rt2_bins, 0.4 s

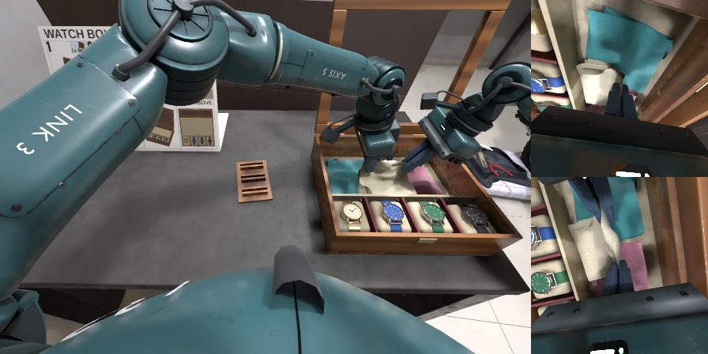R 497 -280 62, 1 36 -93, 100 8 4, 3. L 487 -193 63, 6 -28 -96, 100 7 5, 3. Base. Head 6 49. Camera 107 8 431, 66 7 -75, 10 -100 0

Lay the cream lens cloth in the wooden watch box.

0 135 129 123 129 121 128 255 135 129 122 127 120 128 242 128 128 128 128 128
